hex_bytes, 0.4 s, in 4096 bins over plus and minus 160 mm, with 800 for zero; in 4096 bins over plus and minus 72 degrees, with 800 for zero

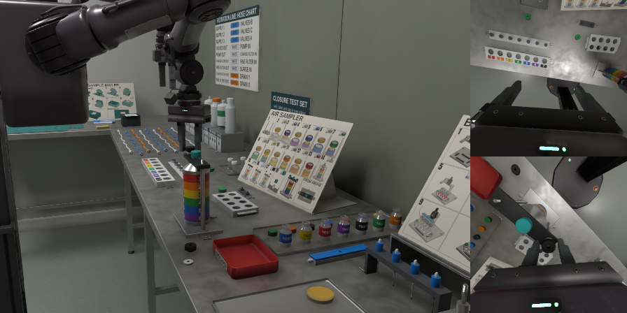R -124 244 1150, 0 100 0, -93 0 36, 37. L -232 88 1462, 0 100 0, 43 0 -90, 110. Base. Camera 454, 0 23 97, 100 -1 0

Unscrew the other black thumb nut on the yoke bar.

7FF7F97F380580392BD6D804804801800800800000800800800
